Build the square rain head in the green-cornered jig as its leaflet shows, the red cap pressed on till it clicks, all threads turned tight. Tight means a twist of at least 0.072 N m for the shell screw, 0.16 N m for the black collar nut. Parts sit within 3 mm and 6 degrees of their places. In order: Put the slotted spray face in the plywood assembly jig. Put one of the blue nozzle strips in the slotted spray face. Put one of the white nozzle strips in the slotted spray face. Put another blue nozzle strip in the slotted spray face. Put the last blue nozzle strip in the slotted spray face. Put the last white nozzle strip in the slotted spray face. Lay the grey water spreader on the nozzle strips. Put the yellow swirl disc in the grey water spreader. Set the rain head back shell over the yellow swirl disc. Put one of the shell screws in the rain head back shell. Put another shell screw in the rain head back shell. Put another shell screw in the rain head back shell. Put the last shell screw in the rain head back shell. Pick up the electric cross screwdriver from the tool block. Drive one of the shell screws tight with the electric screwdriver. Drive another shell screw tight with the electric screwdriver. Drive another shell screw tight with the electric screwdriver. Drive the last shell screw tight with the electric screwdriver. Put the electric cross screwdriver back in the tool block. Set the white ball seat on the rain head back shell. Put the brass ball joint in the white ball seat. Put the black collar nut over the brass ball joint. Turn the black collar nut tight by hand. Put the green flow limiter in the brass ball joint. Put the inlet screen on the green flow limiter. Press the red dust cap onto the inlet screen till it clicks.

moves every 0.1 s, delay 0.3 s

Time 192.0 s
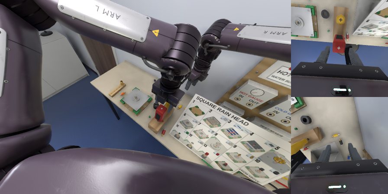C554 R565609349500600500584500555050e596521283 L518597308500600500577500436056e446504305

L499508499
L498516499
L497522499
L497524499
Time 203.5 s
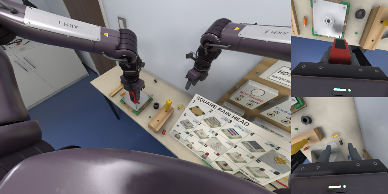C554 R565608349501600500584500555050e597521283 L483609333499600499582500442042e419511305

L500498499
hold
hold
hold
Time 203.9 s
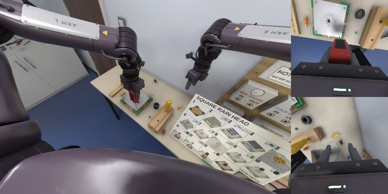C554 R565608349500600500584500555050e597521283 L483608333499600499582500442042e419510305

hold
L499499498
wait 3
L494493503
L487487509
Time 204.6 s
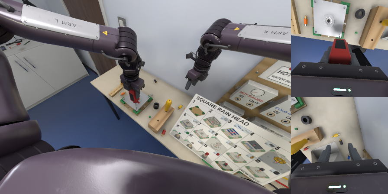C554 R565609349500600500584500555050e597521283 L483608333499600499582500442042e419510305

L478486516
L472488522
L469491525e491498494
L469492525e493498495
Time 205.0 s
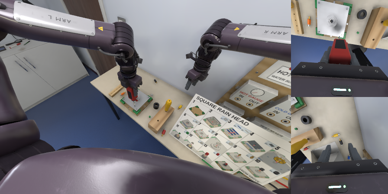C554 R565609349500600500584500555050e597521283 L477604337500600499582500442042e415510303

L472493522e495500497
L475495519e497501499
L481500514e499503502
L487506509e501505504
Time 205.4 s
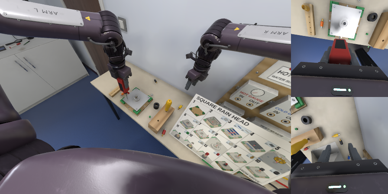C554 R565609349501600500584500555050e597521283 L465601348500600499582500442042e411509300

L493510504e501508506
L499510501e501509507
L501506499
L501501498
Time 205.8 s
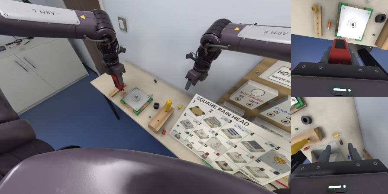C554 R565609349501600500584500555050e597521283 L458604353500600499582500442042e410511300

hold
hold
hold
hold
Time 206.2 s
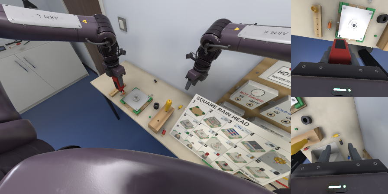C554 R565609349501600500584500555050e597521283 L458606353500600499582500442042e409513301

L500501500
L501503500
L501503500
L501502499
L500503498
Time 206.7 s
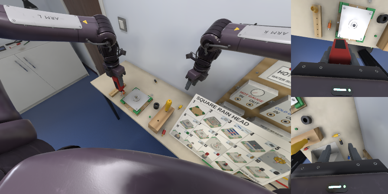C554 R565609349501600500584500555050e597521283 L458607353500600499582500442042e410513301

L500503498e500508505
L500503499e499510506
L500505499e500509505
L499507499
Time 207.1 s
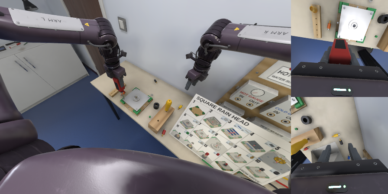C554 R565609349501600500584500555050e597521283 L459609354499600499582500442042e409515302

L499509499
L499510499
hold
L499511499
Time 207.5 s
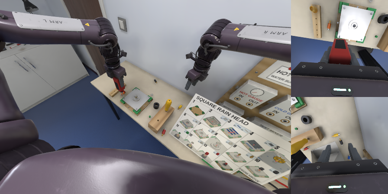C554 R565609349500600500584500555050e597521284 L459609354499600500582500442042e409516304

hold
L499512499
hold
hold
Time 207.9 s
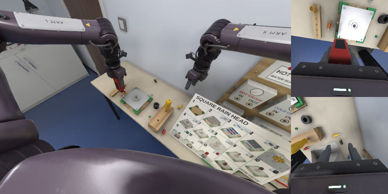C554 R565609349500600500584500555050e596521285 L459609355499600499582501442042e409516305

L499512499
hold
hold
hold
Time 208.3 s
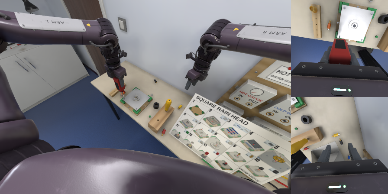C554 R565609350500600500584500555050e596521285 L459609355499600499582501442042e409516305

hold
hold
hold
hold
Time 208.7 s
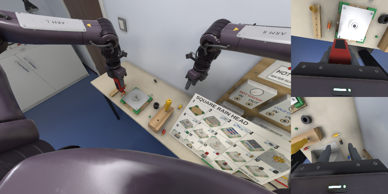C554 R565609350500600500584500555050e596521285 L459609355499600499582501442042e410516305

hold
hold
hold
hold
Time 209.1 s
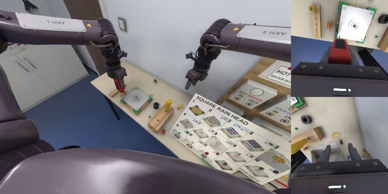C554 R565609349500600500584500555050e596521285 L459609355499600499582501442042e409517305

hold
hold
hold
hold
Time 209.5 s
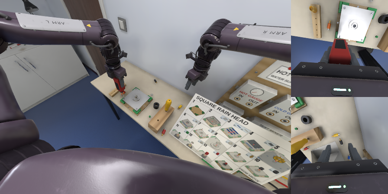C554 R565609349500600500584500555050e596521285 L459609355499600499582501442042e409517305

hold
hold
L499509499
hold
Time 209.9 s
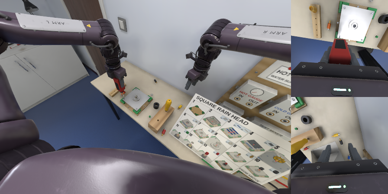C554 R565608349500600500584500555050e597521285 L459610354499600499582500442042e409517305

hold
hold
hold
hold
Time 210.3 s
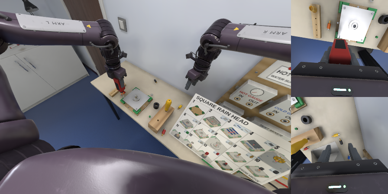C554 R565608349500600500584500555050e597521284 L459610354499600499582500443042e409517305

hold
hold
R499500500 L499508499
hold
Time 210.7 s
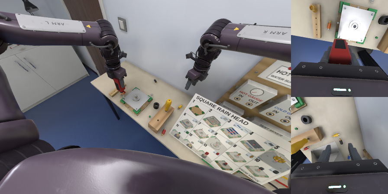C554 R565608349500600500584500555050e597521285 L459610354499600500583501444042e409517305

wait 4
L499503499500501500500
L500499499500499500500
L500498499500496500500
L500497498501493500500
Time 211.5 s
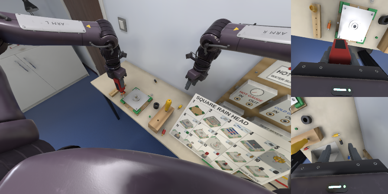C554 R565609349500600500584500555050e597521284 L459610354499600499583500444042e409517304

L500496498
L500495498501498500500
L500495499
L500495499
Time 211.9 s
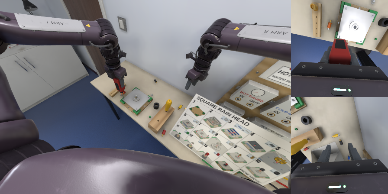C554 R565608349501600500584500555050e597521283 L459610353499600499586500449042e408517303

hold
hold
hold
L505493504
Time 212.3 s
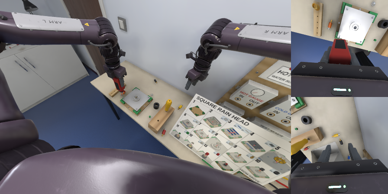C554 R565608349501600500584500555050e597521283 L459608354499600500587500450042e408516303

L511487511
L518486519
L523488525
L526490529
